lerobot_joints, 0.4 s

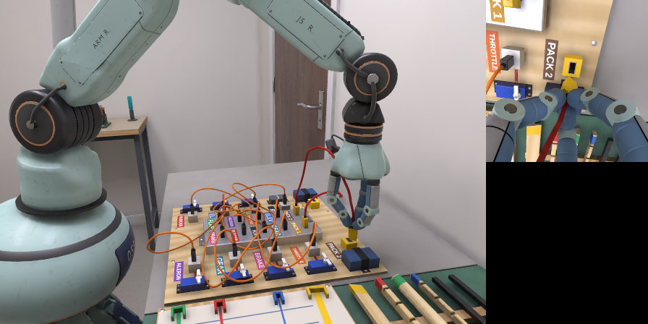R joints 20 34 88 4 51 -1, 502 -190 79, -1 1 -100, 93 -38 -2, 3, tips 0 -10 148, 8 4 147, -8 5 147. Torso joints 270. Base. Camera 227 -670 367, 15 94 -31, 99 -17 -4
{"j1.pos": 20.4, "j2.pos": 33.6, "j3.pos": 88.2, "j4.pos": 4.1, "j5.pos": 51.4, "j6.pos": -0.8, "grip.pos": 2, "thumb_x.pos": 0.0, "thumb_y.pos": -10.0, "thumb_z.pos": 147.6, "index_x.pos": 7.8, "index_y.pos": 4.4, "index_z.pos": 147.2, "middle_x.pos": -7.9, "middle_y.pos": 4.8, "middle_z.pos": 147.1, "t1.pos": 269.9, "forward.pos": 0.0, "left.pos": 0.0, "turn_left.pos": 0.0}

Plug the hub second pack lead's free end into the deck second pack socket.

{"j1.pos": 20.5, "j2.pos": 35.9, "j3.pos": 83.9, "j4.pos": 4.2, "j5.pos": 56.4, "j6.pos": 27.7, "grip.pos": 0, "thumb_x.pos": 0.0, "thumb_y.pos": -8.1, "thumb_z.pos": 146.7, "index_x.pos": 6.6, "index_y.pos": 3.0, "index_z.pos": 146.7, "middle_x.pos": -7.5, "middle_y.pos": 4.2, "middle_z.pos": 146.2, "t1.pos": 269.9, "forward.pos": 0.0, "left.pos": 0.1, "turn_left.pos": 0.0}
